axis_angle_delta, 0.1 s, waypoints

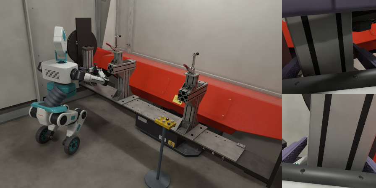R 584 109 223, 18 98 1, 98 -18 0, 128. L 618 29 130, 82 -57 2, -57 -82 0, 128. Base. Camera -1537 -1502 1043, 85 33 -41, 39 -92 7

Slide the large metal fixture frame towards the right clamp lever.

right position: -3.1 1.2 0.8; rotation: 0.05 -0.37 0.93 3.5
left position: -2.5 -2.4 0.7; rotation: 0.30 -0.31 -0.90 3.2
base: 0.0 0.0 0.0
